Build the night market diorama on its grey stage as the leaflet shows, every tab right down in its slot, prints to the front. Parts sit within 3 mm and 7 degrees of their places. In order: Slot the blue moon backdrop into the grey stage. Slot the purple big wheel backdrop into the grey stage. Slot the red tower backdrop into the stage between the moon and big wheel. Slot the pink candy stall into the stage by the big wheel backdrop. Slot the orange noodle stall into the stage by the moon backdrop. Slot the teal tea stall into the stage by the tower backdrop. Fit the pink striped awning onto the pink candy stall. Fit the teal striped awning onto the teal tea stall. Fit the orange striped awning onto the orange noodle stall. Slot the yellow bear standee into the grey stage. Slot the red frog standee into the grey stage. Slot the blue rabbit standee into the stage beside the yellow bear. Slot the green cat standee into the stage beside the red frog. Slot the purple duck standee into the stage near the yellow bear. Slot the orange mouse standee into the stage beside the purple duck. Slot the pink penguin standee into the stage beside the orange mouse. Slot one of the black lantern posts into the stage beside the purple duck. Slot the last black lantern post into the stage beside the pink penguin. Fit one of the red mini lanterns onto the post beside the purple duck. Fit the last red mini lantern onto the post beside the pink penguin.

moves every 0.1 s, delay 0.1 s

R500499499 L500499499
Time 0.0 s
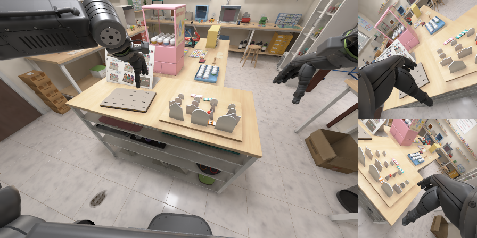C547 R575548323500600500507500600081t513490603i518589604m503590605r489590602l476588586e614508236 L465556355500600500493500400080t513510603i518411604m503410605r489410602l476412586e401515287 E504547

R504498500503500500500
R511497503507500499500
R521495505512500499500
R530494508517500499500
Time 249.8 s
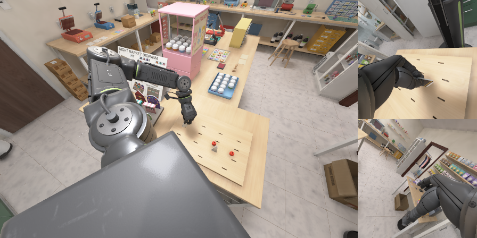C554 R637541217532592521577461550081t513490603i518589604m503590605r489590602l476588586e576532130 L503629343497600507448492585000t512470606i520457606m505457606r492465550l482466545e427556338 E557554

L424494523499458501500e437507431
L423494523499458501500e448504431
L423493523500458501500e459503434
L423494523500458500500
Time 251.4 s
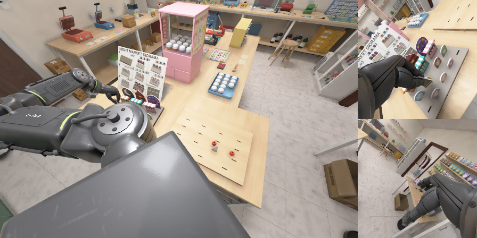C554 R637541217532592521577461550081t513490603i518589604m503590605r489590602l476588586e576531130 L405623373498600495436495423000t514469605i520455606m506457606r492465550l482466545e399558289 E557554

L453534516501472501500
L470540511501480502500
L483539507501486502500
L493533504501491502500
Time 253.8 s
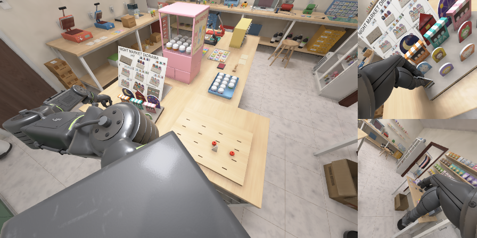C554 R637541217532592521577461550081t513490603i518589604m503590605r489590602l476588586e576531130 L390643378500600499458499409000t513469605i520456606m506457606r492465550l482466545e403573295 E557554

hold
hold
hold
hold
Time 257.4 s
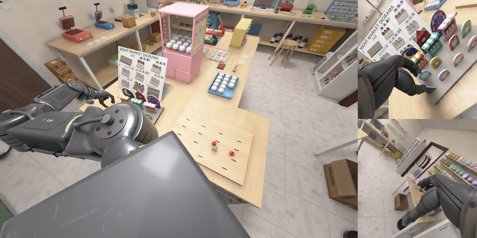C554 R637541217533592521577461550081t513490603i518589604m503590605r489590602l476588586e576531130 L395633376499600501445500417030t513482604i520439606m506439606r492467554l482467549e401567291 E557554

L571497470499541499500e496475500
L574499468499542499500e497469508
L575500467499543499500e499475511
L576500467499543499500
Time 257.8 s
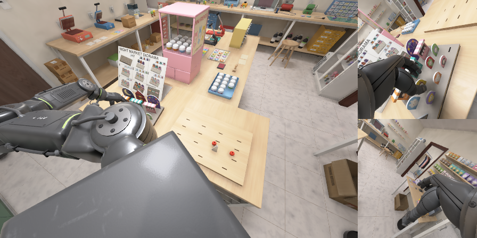C554 R637541217532592521577461550081t513490603i518589604m503590605r489590602l476588586e576531130 L420632366498600501412499452030t513483604i520439606m506439606r492466555l482467550e399557290 E557554

L575500468499543498500
L575499468499544498500
L575499468499544499500
L575499468499544499500
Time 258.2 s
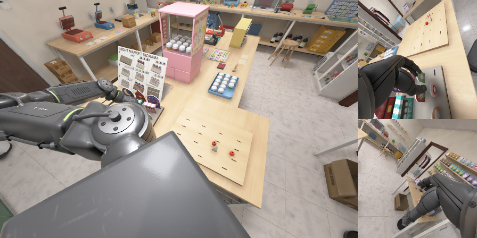C554 R637541217532592521577461550081t513490603i518589604m503590605r489590602l476588586e576531130 L441632357499600501400499492030t513483604i520439606m506439606r492466555l482467550e400556294 E557554

L575499468499543500500
L575499468499543499500
L575499468499543499500
L575499468499543499500
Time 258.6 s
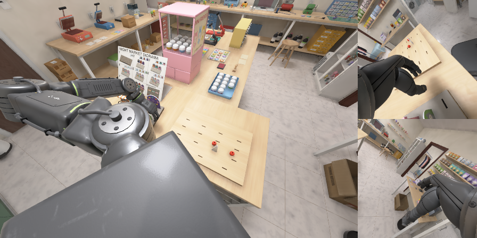C554 R637541217532592521577461550081t513490603i518589604m503590605r489590602l476588586e576531130 L468632346500600501410499544030t513483604i520439606m506439606r492466555l482467550e406555312 E557554

L575499468500543500500
L575499467500543500500
L575498467500544499500
L575498467499543499500
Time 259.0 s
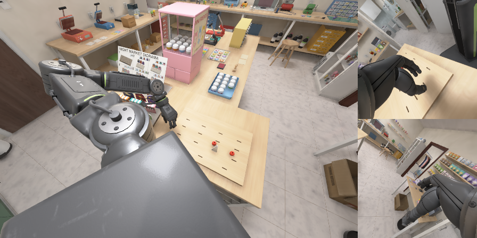C554 R637541217532592521577461550081t513490603i518589604m503590605r489590602l476588586e576531130 L492632336499600501441499581030t513483604i520439606m506439606r492466555l482467550e423555335 E557554

L575498467499543499500
L575498467500543499500
L575499467500543499500e614497537
L574498467500543499500e616495523
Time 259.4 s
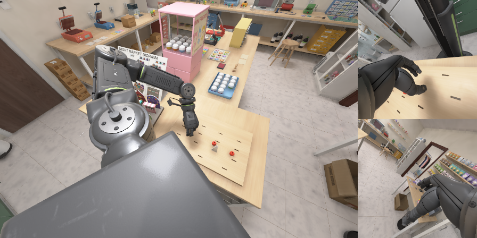C554 R637541217532592521577461550081t513490603i518589604m503590605r489590602l476588586e576531130 L516631326499600500486500599030t513483604i520439606m506439606r492466555l482467550e455555352 E557554

L573499468500542499500e616497508
L566502470500539499500e608500495
L557505474500533499500e591502487
L540508481500523499500
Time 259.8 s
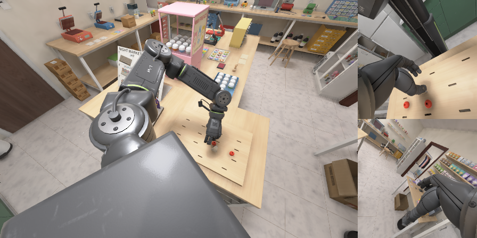C554 R637541217532592521577462550081t513490603i518589604m503590605r489590602l476588586e575531130 L537631317499600500527500596030t513483604i520439606m506439606r492466555l482467550e482554355 E557554

L523510488501514499500
L510509494501507499500
L503507498
L500505500500501499500
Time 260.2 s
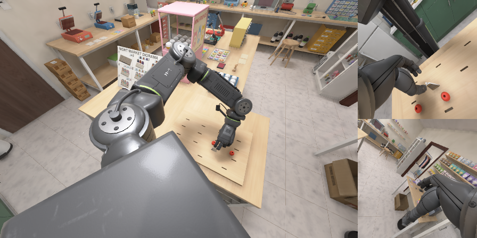C554 R637540217532592521577461550081t513490603i518589604m503590605r489590602l476588586e575531130 L547634312500600500547500588030t513483604i520439606m506439606r492466555l482467550e500555351 E557554

hold
hold
hold
hold
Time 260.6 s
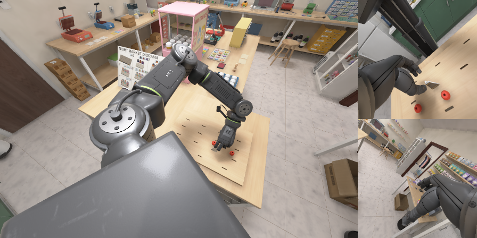C554 R637540217532592521577461550081t513490603i518589604m503590605r489590602l476588586e575531130 L548635312500600500547500588030t513483604i520439606m506439606r492466555l482467550e500556351 E557554

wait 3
L498499500
hold
hold
L498500500
hold
hold
L499504500t500495500i500507500m500506500
L499510500
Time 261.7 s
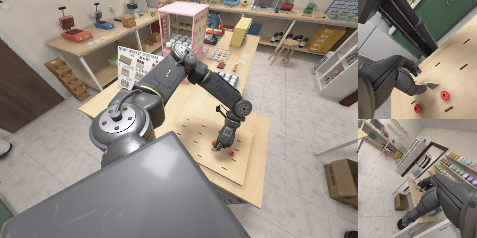C554 R637540217532592521577461550081t513490603i518589604m503590605r489590602l476588586e575531130 L547635312500600500547500588030t513482604i520439606m506440606r492466555l482467550e500556351 E557554

L499520500t500495500i500508499m500506500
L498527500t500496500i500508499m500506499
L499529500t500496500i500507500m500506500
L499525500500501500500t500496500i500505500m500505500
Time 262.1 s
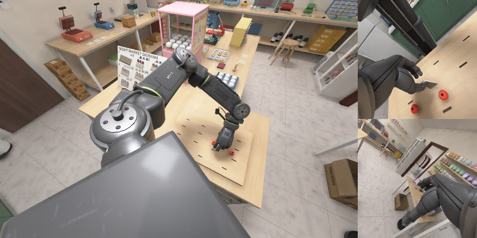C554 R637540217532592521577461550081t513490603i518589604m503590605r489590602l476588586e575531130 L547642312500600500547500588015t513477605i520450605m506448605r492466555l482467550e501560350 E557554

L499517500t500495500i500506500m500505500
L499510500t500495500i500506500m500506500e505503497
Lt499495500m500506500
Lt499495500m500505500
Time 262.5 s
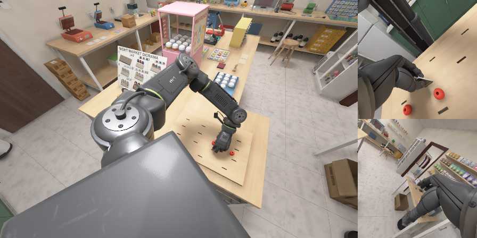C554 R637541217532592521577461550081t513490603i518589604m503590605r489590602l476588586e575531130 L547648312500600500548500588003t513471605i520456606m506454606r492466555l482467550e503563349 E557554

L498498500t500498499i499503499m500501499
L499496500t501493497i499505498m499502498r500500499l500500499
L499493500r500500497l500500498
L499489500t501492498i499505498m499503499
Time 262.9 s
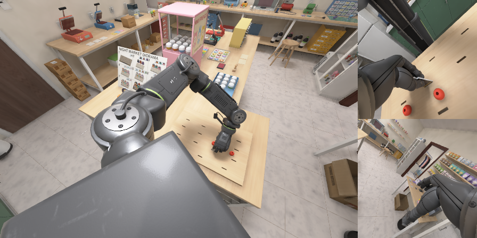C554 R637541217532592521577461550081t513490603i518589604m503590605r489590602l476588586e575532130 L547648312500600500548500588001t513471605i520457606m506456605r492466555l482467549e503563349 E557554

L499486500m500503499l500500498
L498483499r500500498l500500498
L499483500t501493498
L499484500
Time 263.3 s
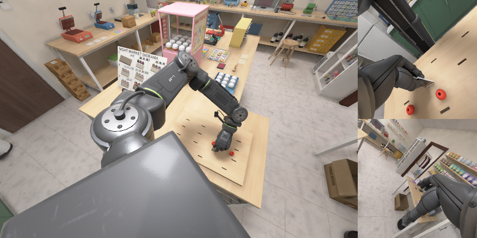C554 R637541217532592521577461550081t513490603i518589604m503590605r489590602l476588586e575532130 L547643312500600500548500588000t513470605i521458605m505456605r492466552l482467546e501560350 E557554

L499487500r499499499l500499499
L499490500
hold
L499496500
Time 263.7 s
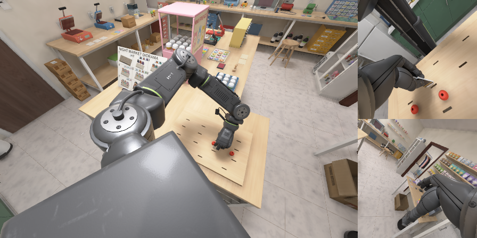C554 R637541217532592521577461550081t513490603i518589604m503590605r489590602l476588586e575532130 L547640312500600500548500588000t513470605i521458605m505456605r491466550l482466545e500559350 E557554

hold
hold
hold
L497495500500497500500
